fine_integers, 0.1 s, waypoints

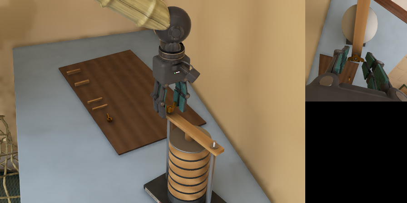R 791 -395 295, 0 0 -100, -91 -41 0, 48. Base. Camera 693 -1276 942, 5 81 -58, 100 -6 0
79143,-39489,29475,26393,-17021,-55,4820,0,0,0

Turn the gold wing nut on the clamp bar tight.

79143,-39489,29475,29659,-10543,-122,4821,-5,2,-1
